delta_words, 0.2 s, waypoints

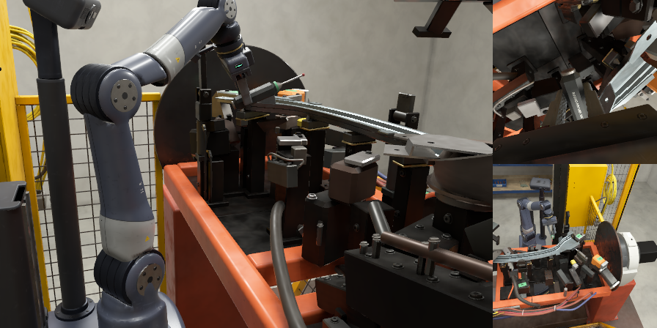R 0 152 1081, 29 89 34, -28 -26 92, 30. Camera 480, 1 29 96, 100 -2 0

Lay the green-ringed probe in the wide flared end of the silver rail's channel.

R right 6 up 30 away 35 tipaway 5 cw 9 tipleft 5 close 30
